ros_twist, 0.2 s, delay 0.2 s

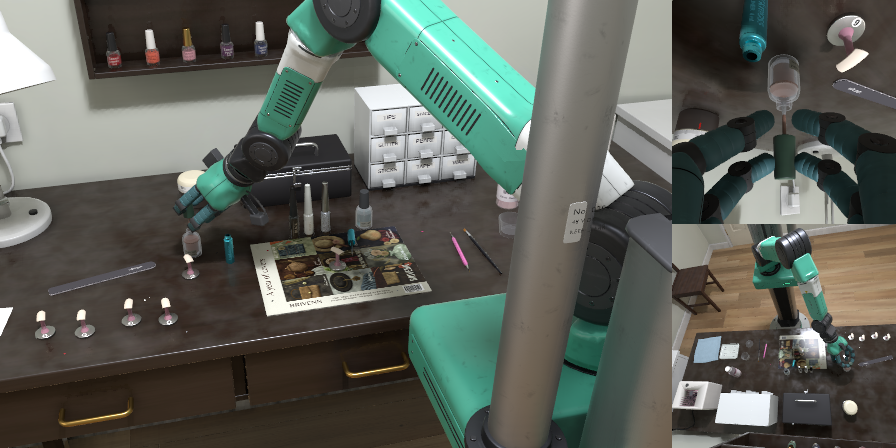R 627 402 842, 50 48 -72, -69 72 0, 12, tips 18 -14 146, 18 14 146, -18 15 147, -18 -14 147. Camera -458 405 1459, 83 -19 -52, -23 -97 -1

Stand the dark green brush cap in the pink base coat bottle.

twist: {linear: {x: -0.002, y: 0.001, z: -0.053}, angular: {x: 0.00, y: 0.00, z: 0.00}}
gripper: {position: 0.012}
thumb: {thumb_x: 0.000, thumb_y: 0.000, thumb_z: 0.000}
index: {index_x: 0.000, index_y: 0.000, index_z: 0.000}
middle: {middle_x: 0.000, middle_y: -0.005, middle_z: 0.000}
ring: {ring_x: 0.000, ring_y: 0.000, ring_z: 0.000}
